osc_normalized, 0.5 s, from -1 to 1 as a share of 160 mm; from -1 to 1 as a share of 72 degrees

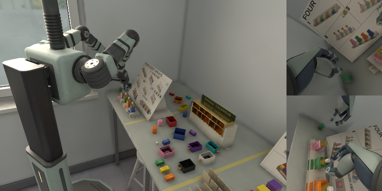R 522 6 104, 0 0 -100, 97 26 0, 12, tips 14 22 90, 14 57 91, 5 36 62, -8 34 55. L 646 138 124, -1 0 -100, -86 50 0, 22, tips 12 -22 104, 20 -57 106, 5 -57 105, -8 -33 56. Base. Camera -420 -781 708, 74 50 -46, 57 -82 2

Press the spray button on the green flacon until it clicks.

[0.002, 0.000, -0.015, 0.000, 0.000, 0.000, 0.92, 0.000, 0.033, 0.000, 0.006, -0.052, 0.002, 0.000, 0.000, 0.000, 0.000, 0.000, 0.000, 0.000, 0.000, 0.000, 0.000, 0.000, 0.000, 0.45, 0.000, 0.000, 0.000, 0.000, 0.000, 0.000, 0.000, 0.000, 0.000, 0.000, 0.000, 0.000, 0.000, 0.000, 0.000]
